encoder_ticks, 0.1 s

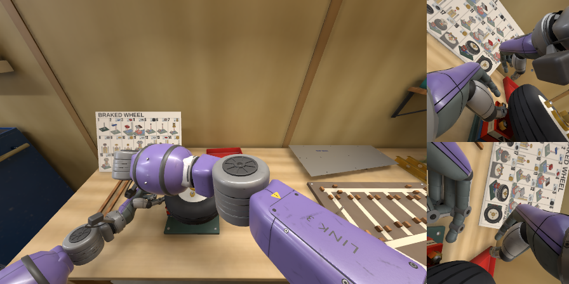R joints 100 -22 -96 50 28 -80 21, 582 162 949, 40 -66 -64, 75 63 -18, 8, tips 15 31 124, 15 63 125, 7 43 74, -10 41 66. L joints 16 52 -20 108 139 -6 -9, 480 178 917, 33 -93 -18, -94 -35 6, 13, tips 15 -27 124, 15 -66 125, 6 -44 71, -10 -40 64. Torso joints 453. Base. Head 0 34. Camera 165 0 1357, 83 0 -56, 0 -100 0
3184,1794,957,2618,2371,1133,2286,8,15,31,124,15,63,125,7,43,74,-10,41,66,2227,2639,1820,3276,3626,1981,1947,13,15,-27,124,15,-66,125,6,-44,71,-10,-40,64,453,0,0,2048,2049,2439

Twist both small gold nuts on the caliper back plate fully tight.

3183,1793,956,2618,2371,1133,2286,8,15,31,124,15,63,125,7,43,74,-10,41,65,2230,2639,1818,3273,3626,1977,1947,12,15,-28,124,15,-66,125,6,-43,73,-10,-40,65,453,0,0,2048,2049,2439
